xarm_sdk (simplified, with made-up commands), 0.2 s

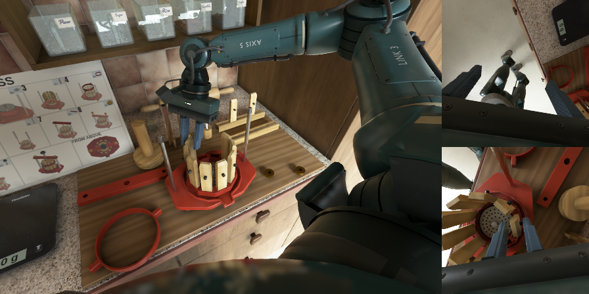R 440 -222 1053, -12 28 -95, 90 44 1, 26. L 282 281 1244, 0 0 -100, 65 -76 0, 110. Base. Head -38 45. Camera 94 -50 1410, 56 -44 -70, -61 -79 0
right.set_servo_cartesian([440.0, -222.2, 1053.3, 179.4, -17.6, 116.3])
right.set_gripper_position(203)
left.set_servo_cartesian([282.0, 280.9, 1244.2, -179.9, 0.0, 40.3])
left.set_gripper_position(850)
base.move(0.0, 0.0, 0.0)
head.move(-37.8, 44.6)

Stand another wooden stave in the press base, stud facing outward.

right.set_servo_cartesian([439.6, -221.9, 1059.9, 179.4, -17.6, 116.3])
